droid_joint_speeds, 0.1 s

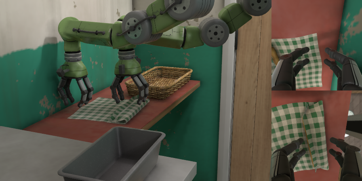R joints -24 -13 53 59 135 129 -19, 440 -33 45, -6 0 -100, -100 6 6, 72, tips 18 -44 147, 18 44 147, -18 44 147, -18 -41 147. L joints -14 31 20 40 144 111 -25, 612 60 46, 0 0 -100, 100 -6 0, 42, tips 18 29 146, 18 -28 147, -18 -29 146, -18 29 146. Torso joints 813. Base. Camera -115 1181 452, 39 -88 -27, -92 -40 -2

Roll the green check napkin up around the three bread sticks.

[0.28, 0.46, -0.14, -0.31, 0.01, -0.10, -0.23, 0.61, 0.000, 0.035, 0.000, 0.000, -0.032, 0.000, 0.000, -0.032, 0.000, 0.000, 0.036, 0.000, 0.00, 0.02, -0.02, -0.02, 0.01, -0.02, 0.01, 0.67, 0.000, 0.000, 0.000, 0.000, 0.000, 0.000, 0.000, 0.000, 0.000, 0.000, 0.000, 0.000, 0.000, 0.000, 0.000, 0.00]
